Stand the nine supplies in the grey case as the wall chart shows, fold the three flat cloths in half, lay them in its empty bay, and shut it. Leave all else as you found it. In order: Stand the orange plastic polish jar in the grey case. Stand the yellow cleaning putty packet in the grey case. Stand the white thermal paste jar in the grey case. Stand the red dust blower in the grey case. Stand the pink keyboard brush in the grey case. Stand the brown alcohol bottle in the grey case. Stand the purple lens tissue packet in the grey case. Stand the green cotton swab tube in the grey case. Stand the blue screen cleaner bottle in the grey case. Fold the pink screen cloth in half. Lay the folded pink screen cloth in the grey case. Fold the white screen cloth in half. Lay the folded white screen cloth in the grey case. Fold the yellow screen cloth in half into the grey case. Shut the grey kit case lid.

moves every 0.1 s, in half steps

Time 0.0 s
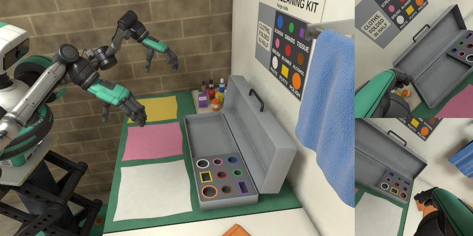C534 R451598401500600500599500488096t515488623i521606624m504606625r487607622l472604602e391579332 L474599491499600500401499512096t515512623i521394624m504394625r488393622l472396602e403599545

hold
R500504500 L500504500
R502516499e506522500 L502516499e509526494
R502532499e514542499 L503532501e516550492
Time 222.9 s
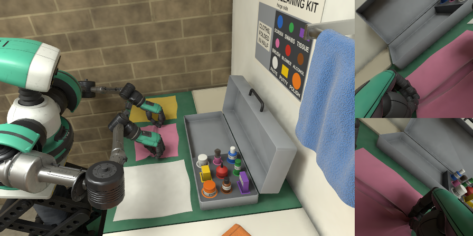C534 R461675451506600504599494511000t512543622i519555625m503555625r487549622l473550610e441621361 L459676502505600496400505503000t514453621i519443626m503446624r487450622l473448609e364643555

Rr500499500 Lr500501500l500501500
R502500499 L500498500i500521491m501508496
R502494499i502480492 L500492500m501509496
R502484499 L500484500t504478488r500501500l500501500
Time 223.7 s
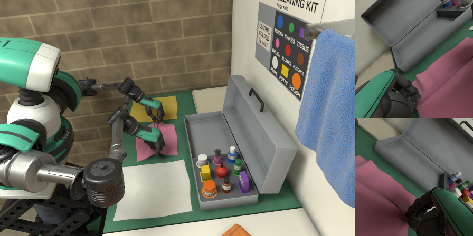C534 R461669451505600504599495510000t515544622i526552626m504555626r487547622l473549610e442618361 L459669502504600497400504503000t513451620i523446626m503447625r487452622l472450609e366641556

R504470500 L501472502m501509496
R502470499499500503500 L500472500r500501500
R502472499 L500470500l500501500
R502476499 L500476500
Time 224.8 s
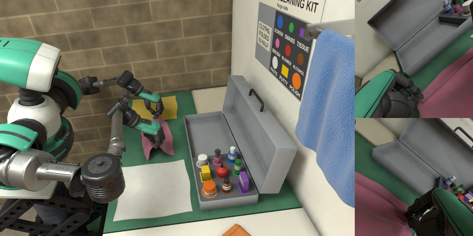C534 R462661451503600503599496510000t515544622i526552626m505555626r487547622l473549610e442615361 L459661502504600497400504503000t515451620i527448625m503446625r487453622l472451609e369639556

R500490500 L500492500
R503482501 L502482499
R504472500501500497500 L504472499499500498500
R504464500500500496500 L504464500499500496500
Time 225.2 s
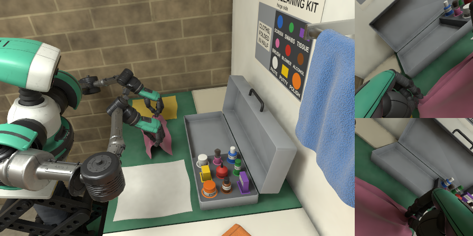C534 R463658451504600504599496510000t515544622i526552626m505555626r487547622l473549610e442613361 L460658502504600497400504503000t515451620i527448625m503446625r487453622l472451609e371638556

R506454500500500496500 L506454500500500496500
R508448499502500495500 L506448500500498496500
R512448497502500495500 L510446498500498496500
R516448498500500494500 L516450498500500494500
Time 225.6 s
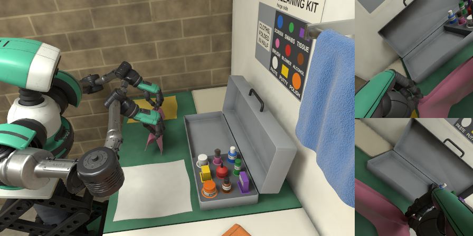C534 R465648451508600505599492510000t515544622i526552626m505555626r487547622l473549610e442609360 L461648502508600497400508503000t515451620i527448625m503446625r487453622l472451609e375637556

R522454496500500494500 L522456496500500494500
R526460496502500493500 L526460496499500492500
R534466493502500493500 L534464493499500492500
R542470492501500491500 L540470493499500492500
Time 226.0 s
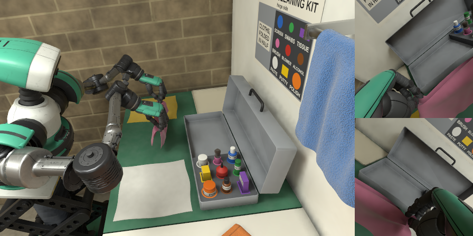C534 R470640450512599505599487510000t515544622i526552626m505555626r487547622l473549610e441605360 L467639501513599496401513503000t515451620i527448625m503446625r487453622l472451609e383637554

R546474490503502490500 L546476490498500490500
R548478492503502490500 L550480491500500489500
R550484491501500491500 L550484491501498491500
R551488488501500491500 L550488491499498492500
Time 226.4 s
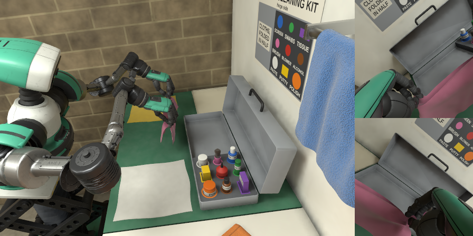C534 R481635448519598506598481510000t515544622i526552626m505555626r487547622l473549610e441603358 L477635499519598496402519503000t515451620i527448625m503446625r487453622l472451609e392639550

R553490488502500493500 L551492488500500494500
R553494488502500493500 L553494488500500494500
R554496489 L554496489500500494500
R554500489500500496500 L554500489500500494500
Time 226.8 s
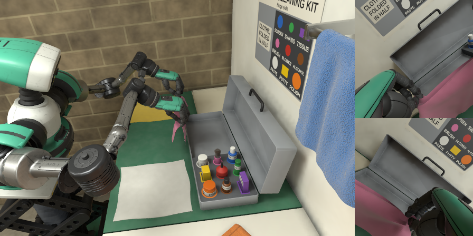C534 R492634446523597506597477510000t515544622i526552626m505555626r487547622l473549610e440604357 L489634497522597495403523502000t515451620i527448625m503446625r487453622l472451609e400640545

R554500489500500496500 L554500489
R553500488500500496500 L553500488500500494500
R554500489502500495500 L552502490
R553504492502500493500 L553504492500498494500
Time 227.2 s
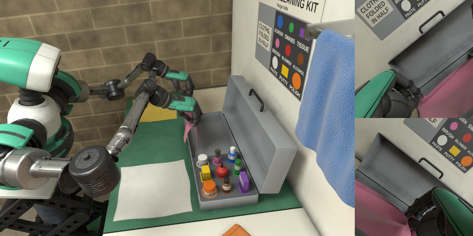C534 R504634443525597506596474509000t515544622i526552626m505555626r487547622l473549610e441604357 L500634494525597495403525503000t515451620i527448625m503446625r487453622l472451609e407641540

R554508494 L554506494
R554508496500500496500 L552508496500500496500
R554510496 L552510496500500496500
R551512499500502496500 L551512499500500496500
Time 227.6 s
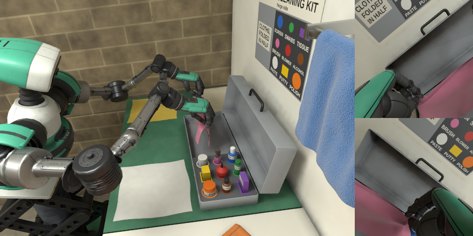C534 R515636442528596506595472510000t515544622i526552626m505555626r487547622l473549610e441606359 L511636493528596496404528502000t515451620i527448625m503446625r487453622l472451609e412640534

R545510499 L547512499500500496500
R539508500500500496500 L539510500500500496500
R530506499 L530506499
R521506498501500497500 L522504500
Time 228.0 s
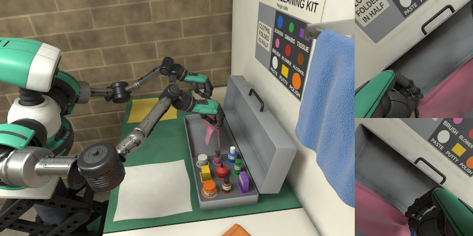C534 R523638442530595506595470509000t515544622i526552626m505555626r487547622l473549610e442607363 L520638493529595496404529502000t515451620i527448625m503446625r487453622l472451609e416640530

R511502500
L502500499499500498500
hold
hold
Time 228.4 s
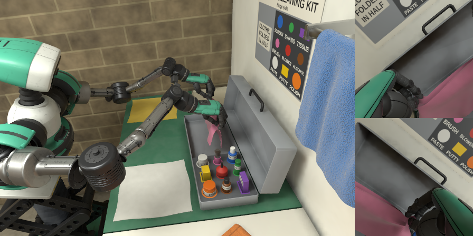C534 R525638442530595507595469509000t515544622i526552626m505555626r487547622l473549610e442607363 L521639493530595495405530502000t515451620i527448625m503446625r487453622l472451609e417640530

hold
hold
hold
hold
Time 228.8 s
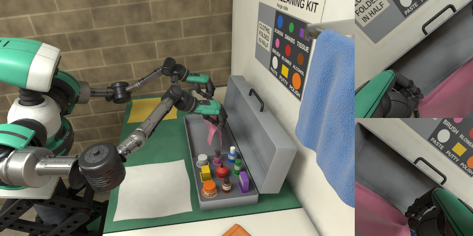C534 R525638442530595507595469509000t515544622i526552626m505555626r487547622l473549610e442607363 L521639493530595495405530502000t515451620i527448625m503446625r487453622l472451609e416640530

hold
hold
hold
hold
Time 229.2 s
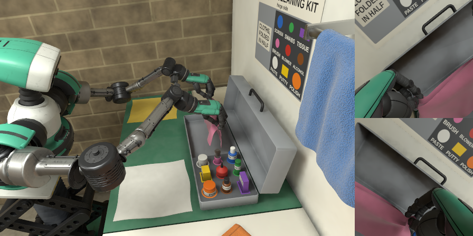C534 R525638442530595507595469509000t515544622i526552626m505555626r487547622l473549610e442607363 L521639493530595495405530502000t515451620i527448625m503446625r487453622l472451609e416640530

R504500500501500497500 L505500502500498496500
R512502502502500493500 L512504504501498491500
R521508505502500488500 L519508503499500487500
R526510505500500485500 L526508505499500486500
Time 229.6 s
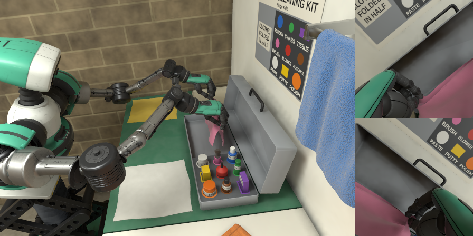C534 R528639443534594507593465509000t515544622i526552626m505555626r487547622l473549610e443608364 L524639494535593496406535502000t515451620i527448625m503446625r487453622l472451609e416641530

R527512504502502482500 L528510506500498483500
R527510504502502482500 L526510507500498483500
R525514503502502484500 L524512506500500483500
R520516503502500484500 L521516505500500483500
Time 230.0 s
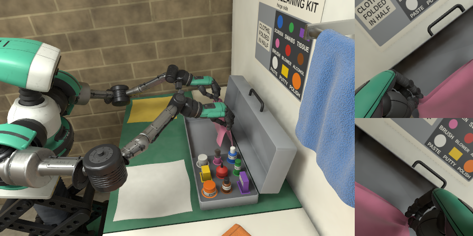C534 R534641443545589508589454507000t515545622i526552626m505555626r487547622l473549610e443611366 L530641495546589495411546501000t515451620i527448625m503446625r487453622l472451609e415644529

R514524503502500484500 L514524503500498485500
R512526502503500486500 L509526501500498485500
R507524502502500488500 L506524500500500489500
R504518500501500491500 L504518500499500492500
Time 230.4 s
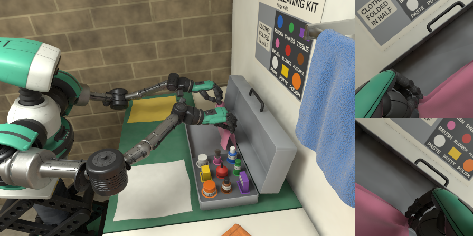C534 R537646444554584509584446507000t515545622i526552626m505555626r487547622l473549610e443615366 L533646495554584496416554501000t515451620i527448625m503446625r487453622l472451609e412648528

R500510500 L502508499
hold
hold
L498500501
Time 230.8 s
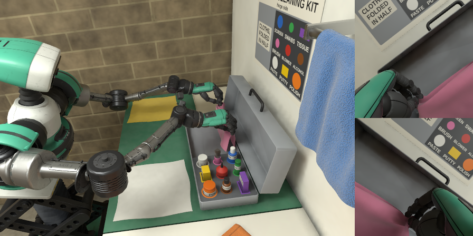C534 R537648444555583509583444507000t515545622i526552626m505555626r487547622l473549610e443616366 L533648495556583496417556500000t515451620i527448625m503446625r487453622l472451609e412649528

R500498500
hold
R500498500 L500498500
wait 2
R497502499 L497502499
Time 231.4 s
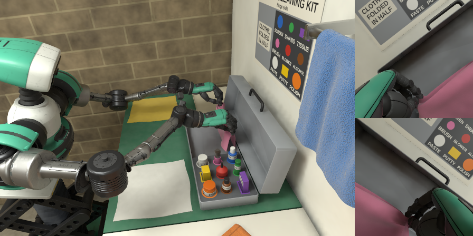C534 R537647444555583509583444507000t515545622i526552626m505555626r487547622l473549610e443616366 L533648495556583496417556500000t515451620i527448625m503446625r487453622l472451609e412649528

R497508499 L496506500
R496514500499500498500 L492512501501500497500
R494518500e500490500 L489516500
R491522499501500497500e502474499 L487520499499502496500
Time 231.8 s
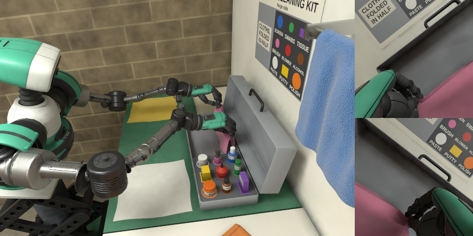C534 R536651444556582509582443507000t515545622i526552626m505555626r487547622l473549610e443616366 L532650495557582496418557501000t515451620i527448625m503446625r487453622l472451609e410651528

R489524500501500497500e503464501 L487520499499502496500e481510512
R487528499499500498500e502466506 L483526500501500497500
R487524499499500498500e501464508 L482522498
R483522496e500472504 L480520497
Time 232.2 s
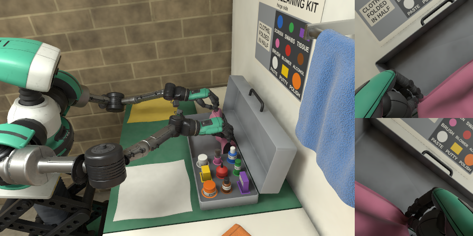C534 R534656444558581509581441507000t515545622i526552626m505555626r487547622l473549610e443609367 L528655495558581496419558501000t515451620i527448625m503446625r487453622l472451609e406654530

R479522495e499486498 L480520497
R477518496499502503500e499492496 L478518498499500503500
R476518499500500504500e500496496 L478518498
R476514499e500494494 L478514498
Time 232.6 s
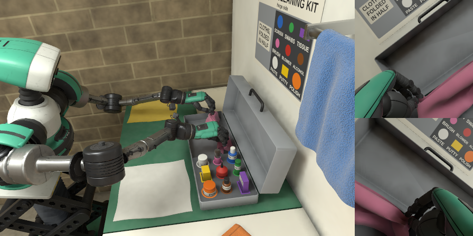C534 R529660443557582509582443507000t515545622i526552626m505555626r487547622l473549610e443607366 L524659495557582495418557501000t515451620i527448625m503446625r487453622l472451609e402656532

R475516497499500503500e500496494 L476518499501502504500
R473512498499500503500e498494494 L476512499
R471512498500500504500e498496494 L473512498500500504500
R471510498500500504500e497494493 L473512498500500504500
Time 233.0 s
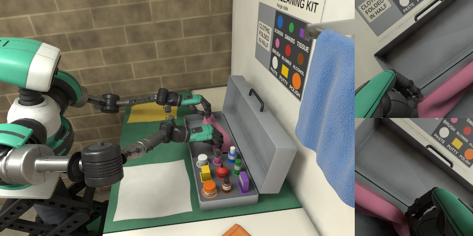C534 R523663443555583509583444507000t515545622i526552626m505555626r487547622l473549610e443606365 L518662494555583495417555501000t515451620i527448625m503446625r487453622l472451609e398657534

R471512498500500504500 L473514498500500506500
R473510498498500507500 L476510499500500506500
R473508496498500507500 L475510497500500506500
R471506497500500506500 L473508498500500504500
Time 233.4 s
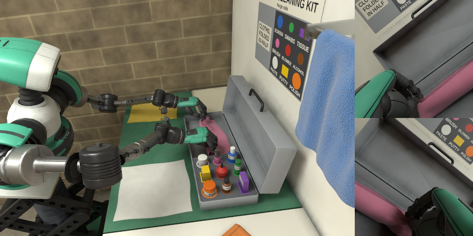C534 R517665442552585508585448507000t515545622i526552626m505555626r487547622l473549610e442605363 L513665494552585495415552501000t515451620i527448625m503446625r487453622l472451609e395657536

R471506497500500506500 L473510498500500504500
R473506498498500505500 L476508499500500504500
R478504500498500505500 L480506497500500504500
R483504500 L485506500500500504500
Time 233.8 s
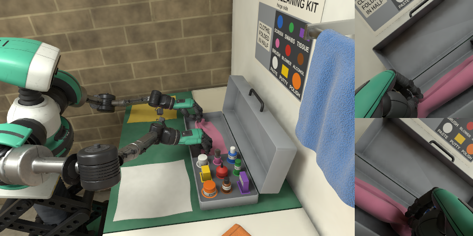C534 R512667442548587508587451507000t515545622i526552626m505555626r487547622l473549610e442605361 L508667493549587495413549501000t515451620i527448625m503446625r487453622l472451609e392657537

R487502499 L489504500
L494500500501500502500
hold
hold
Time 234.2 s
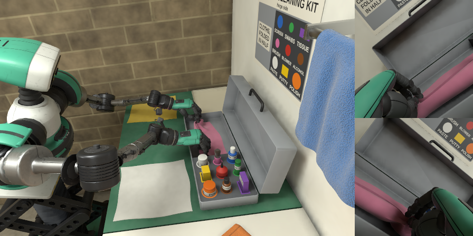C534 R511667442548587508587451507000t515545622i526552626m505555626r487547622l473549610e442605361 L507667494548587495412548501000t515451620i527448625m503446625r487453622l472451609e391657538

hold
R498498501501500502500 L499500498
R496500501500500506500 L497500499500500504500
R496500501499498509500 L497502497500500511500
R496502501499498513500 L495502498501500514500
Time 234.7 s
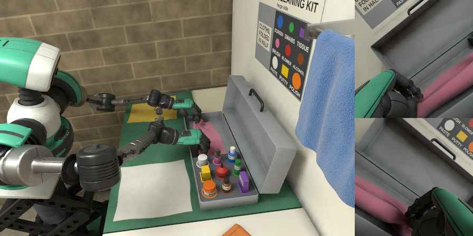C534 R510667442545589508589455508000t515545622i526552626m505555626r487547622l473549610e442604360 L507667493545589495411545501000t515451620i527448625m503446625r487453622l472451609e392657538

R496502500498500518500 L494502496500502517500
R494502502497500519500 L494502496500502517500
R493502503497498519500 L494502496500500517500
R493502503498498518500 L494504496501500519500
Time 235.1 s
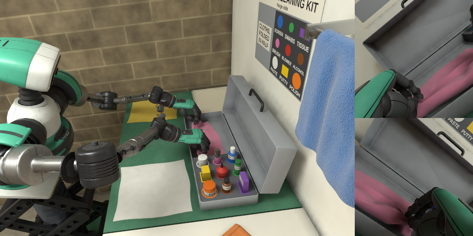C534 R509668443533594507594467509000t515544622i526552626m505555626r487547622l473549610e441602361 L505668493534594496406534502000t515451620i527448625m503446625r487453622l472451609e395655538

R494500502500500515500 L495504498500500517500
R494500502499500513500 L497500497501502513500
R496500501499498509500 L497500497501502508500
L497500499500500504500
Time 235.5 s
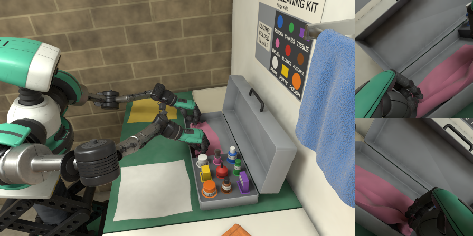C534 R507669443524597506597476510000t515544622i526552626m505555626r487547622l473549610e441601362 L504669492525597496403525503000t515451620i527448625m503446625r487453622l472451609e398653537

hold
hold
L500498500
Rt504523488i493484492m500489494r500501500l499501500 Lt504481490i492515493m501508496r500499500l500499500
R500498500t502509496i495493496m500497497r500507500l500505500 L500496500t502496497i494506496m501500498r500492501l499493501
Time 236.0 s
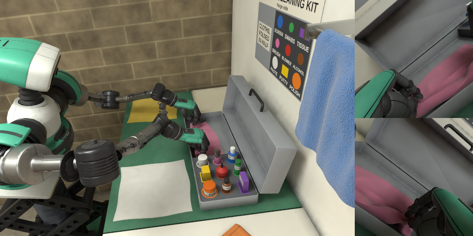C534 R507669443523597506597476510000t515544622i527552625m504555626r487547622l472549610e441601361 L504669492524597496403524503000t514451620i524447625m503446625r487453622l472451609e398653537

R500496500t501490501i494508499m500508498r499515500l498519501 L502496499t502515503i498492499m500492500r499485501l499486501
R502494499t501482503i495515501m500511499r500517501l500516500 L502494499t503524505i501486500m500487501r500484500l500485500
R502494499t502480503i497514500m500511500r501510499 Lt503526505i499487500m501489500r501489500l501487499
Rt500488501m500506500r501507499l501505499 L501494502t501513502m501494500r501493499
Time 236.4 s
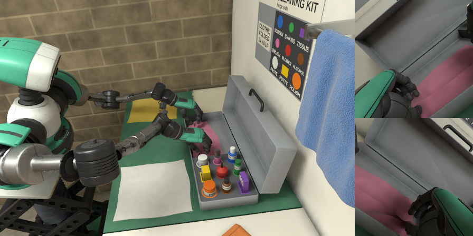C534 R508668443523597506597476510022t515529624i522565625m504566625r487564622l472566610e441601361 L504668492524597496403524503022t515471624i521434625m504434626r487435622l472434610e399653537

R500496500t500497500i499502500m500501500 L501494502t500503500i500498500
R500494500 L503494501t500499500
L502496499l500499500
R500498500 Lt500499500i500501500
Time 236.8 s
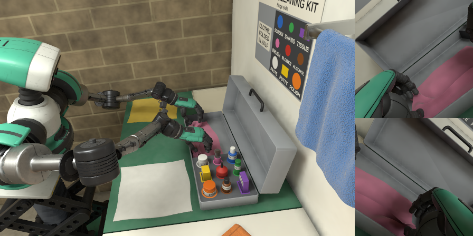C534 R508667443523597507597476510027t515526624i521567625m504567625r488568621l472569609e441601361 L505667492524597496403524503027t515474625i521432625m504432625r488432621l472431609e399653536

hold
hold
R498492501499502503500 L497492499
R497484499 L496482500501500502500
R495472498499500503500 L493472503500500504500
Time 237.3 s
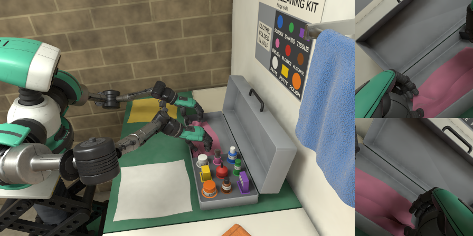C534 R508666443522597506597477509026t515526624i521567625m504567625r488568621l472569609e441600362 L504666492524597496403524503026t515474624i521433625m504432625r488432621l472430609e400652537

R492468497500500504500 L493466503500500506500
R492462497498500507500 L493462503500500506500
R493464498498500507500 L492462501500500506500
R495462498498500507500 L493464503499500509500
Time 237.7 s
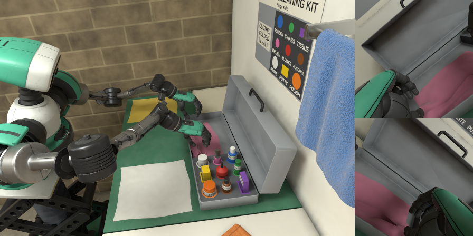C534 R506659442519598505598481510026t515526624i521567625m504567625r488568621l472569609e440596360 L503659493519598496402520503026t515474624i521433625m504432625r488432621l472430609e402649537

R495464498499500509500 L494464502499500509500
R497470497 L496470501500500506500
R497478499500500504500 L496478501501500504500
R497490499 L496488501
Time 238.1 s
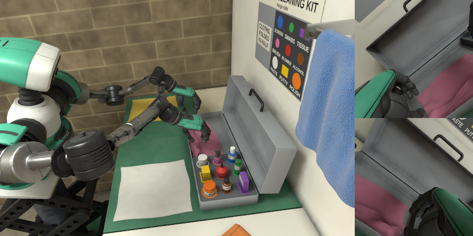C534 R505653442514599505598486510026t515526624i521567625m504567625r488568621l472569609e439593360 L501653493515599496401515503026t515474624i521433625m504432625r488432621l472430609e406647536

hold
hold
R500498500
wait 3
R500498500
hold
hold
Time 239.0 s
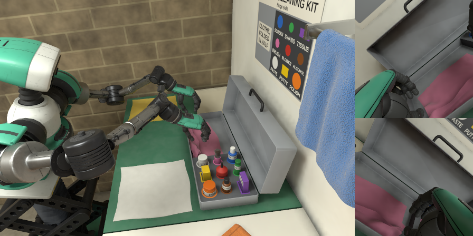C534 R505652442514599505599486510026t515526624i521567625m504567625r488568621l472569609e439593360 L501652493515599496401515503026t515474624i521433625m504432625r488432621l472430609e406646536

R509504501499498503500t500495500i500505500m500505500r500505500l500506500 L508506499500500504500t500506500i500494500m500495500r500494500l500494500
R522512502498496507500t500493500i500507500m500507500r500507500l500508500 L521512498499502509500t500507500i500493500m500494500r500493500l500493500
R538520504499494509500 L535520497501502513500
R550526506498492512500 L544528498501502514500
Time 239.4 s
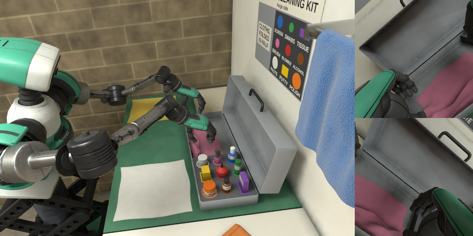C534 R511655442508600504599491513039t515520624i521574626m504574625r488574621l472577609e440595362 L506655493508600496400508504039t515480624i521426625m504426625r488425621l472423609e409645534

R554526506498492512500 L546532497501502514500
R552528507498492512500 L542532498501502514500
R545532506497494510500 L536534499502502510500
R538538504498494507500 L528538500500500506500
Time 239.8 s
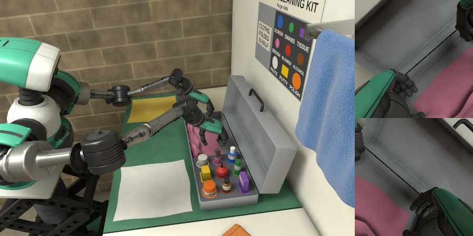C534 R521662444499600502598500518040t515519624i521574626m504574625r488575621l472577609e443601371 L514663493498600497400498505040t515481624i521426625m504426625r488425621l472423609e417643526

R527546504 L520546501501500504500
R519552503 L513548499
R511546500 L506542500
R506532500 L504530499499500498500
